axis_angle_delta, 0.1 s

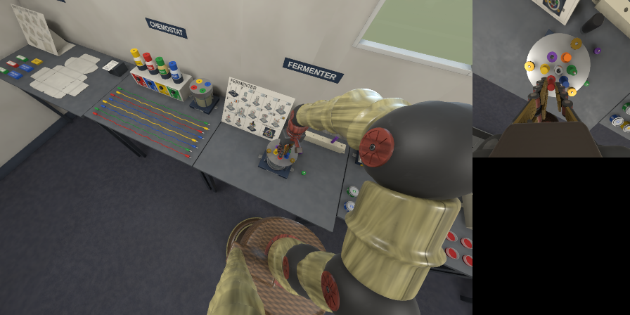R 481 151 992, -1 0 -100, 54 -84 0, 16. Base. Camera 34 218 1722, 40 17 -90, 40 -92 0

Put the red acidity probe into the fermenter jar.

position: -0.1 0.0 -1.3; rotation: 0.42 -0.91 -0.01 0.1; gripper: 1.1
base: 0.0 0.0 0.0
